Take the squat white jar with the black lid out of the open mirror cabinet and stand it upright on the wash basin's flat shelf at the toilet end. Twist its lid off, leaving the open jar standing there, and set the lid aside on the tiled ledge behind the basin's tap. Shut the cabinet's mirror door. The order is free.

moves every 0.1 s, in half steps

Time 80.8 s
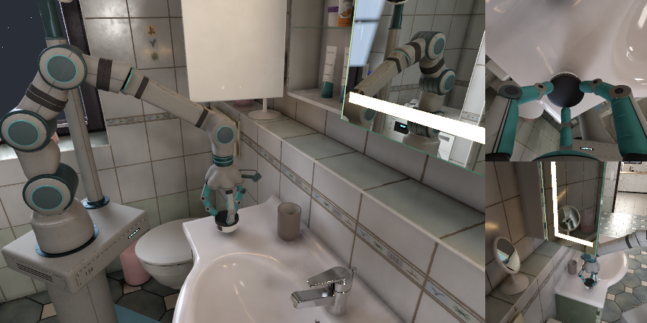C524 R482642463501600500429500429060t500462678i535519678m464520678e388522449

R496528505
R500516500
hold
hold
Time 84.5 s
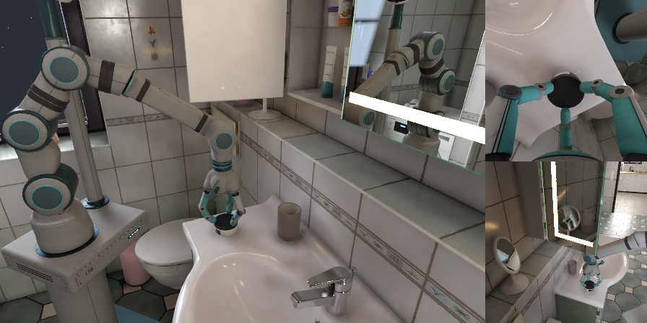C524 R482645464500600501423499564060t500462677i534521677m463520678e389522449

R499508498498468501500
R502502499t500515494i479487491m524488490
R502502499497498499500t500502498i493495497m509496496
Rt500488501i508504500m494504500
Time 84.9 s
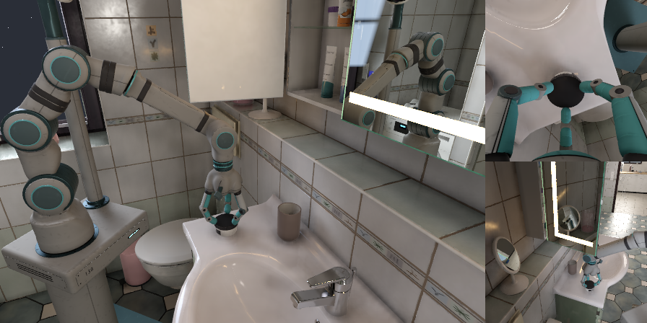C524 R482645463500600500419500558060t500461677i535519678m464520678e390522450

Rt500484501i512507501m489507501
Rt500483502i514509502m487509502
Ri509506501m492505501
Rt500498500i503502500
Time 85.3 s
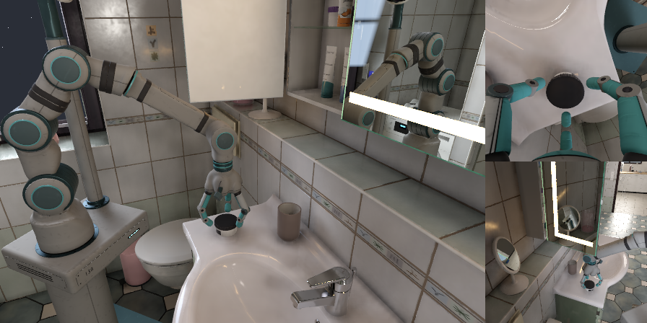C524 R482645463500600500418500558091t500444679i547527679m453527679e390522450

Rt500501500
Rm501500500
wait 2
R500478500t500494500i505503500m495503500
R500458500502504499500m494503500
